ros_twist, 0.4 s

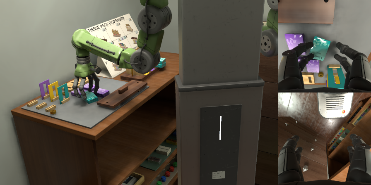R 261 -142 150, 0 0 -100, 0 100 0, 126, tips 18 -74 147, 18 74 147, -18 74 147, -18 -74 147. L 249 507 56, 2 3 -100, -83 56 0, 57, tips 18 37 147, 18 -37 146, -18 -38 147, -18 36 147. Base. Camera -1165 267 672, 91 0 -41, -3 -100 -7

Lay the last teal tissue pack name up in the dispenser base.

right_twist: {linear: {x: -0.001, y: -0.002, z: 0.000}, angular: {x: 0.00, y: 0.00, z: 0.00}}
right_gripper: {position: 0.126}
right_thumb: {thumb_x: 0.000, thumb_y: 0.000, thumb_z: 0.000}
right_index: {index_x: 0.000, index_y: 0.000, index_z: 0.000}
right_middle: {middle_x: 0.000, middle_y: 0.000, middle_z: 0.000}
right_ring: {ring_x: 0.000, ring_y: 0.000, ring_z: 0.000}
left_twist: {linear: {x: -0.006, y: -0.015, z: -0.007}, angular: {x: 0.03, y: -0.02, z: 0.00}}
left_gripper: {position: 0.060}
left_thumb: {thumb_x: 0.000, thumb_y: 0.000, thumb_z: 0.000}
left_index: {index_x: 0.000, index_y: 0.000, index_z: 0.000}
left_middle: {middle_x: 0.000, middle_y: 0.000, middle_z: 0.000}
left_ring: {ring_x: 0.000, ring_y: 0.000, ring_z: 0.000}
cmd_vel: {linear: {x: 0.000, y: 0.000}, angular: {z: 0.000}}
